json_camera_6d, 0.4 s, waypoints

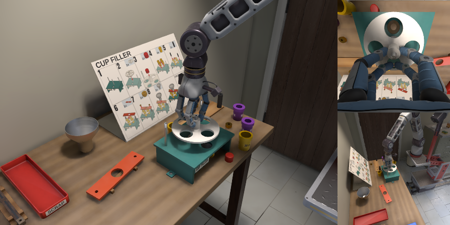R 72 17 903, 0 84 55, -65 41 -63, 22, tips 19 -18 147, 18 19 147, -18 8 143, -18 -8 143. Base. Camera 657, -1 -84 -55
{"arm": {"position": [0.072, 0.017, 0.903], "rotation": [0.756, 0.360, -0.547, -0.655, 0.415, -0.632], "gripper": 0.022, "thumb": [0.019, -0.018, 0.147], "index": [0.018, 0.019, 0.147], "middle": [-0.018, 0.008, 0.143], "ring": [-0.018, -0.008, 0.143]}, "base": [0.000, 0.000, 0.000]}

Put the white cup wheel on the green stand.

{"arm": {"position": [0.072, 0.018, 0.904], "rotation": [0.756, 0.361, -0.547, -0.655, 0.414, -0.632], "gripper": 0.026, "thumb": [0.019, -0.021, 0.147], "index": [0.018, 0.021, 0.147], "middle": [-0.018, 0.011, 0.144], "ring": [-0.018, -0.011, 0.144]}, "base": [0.000, 0.000, 0.000]}
